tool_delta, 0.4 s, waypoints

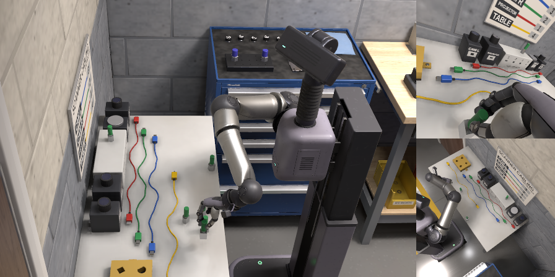R 49 1211 1044, -24 94 -25, -72 0 69, 9, tips 13 28 104, 20 49 105, 5 49 106, -8 36 47. Base. Camera 1311, 3 64 77, 100 -5 0

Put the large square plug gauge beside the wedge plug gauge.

R484499542500500500491t501513496i499493498m500493497r500500500 B500500500
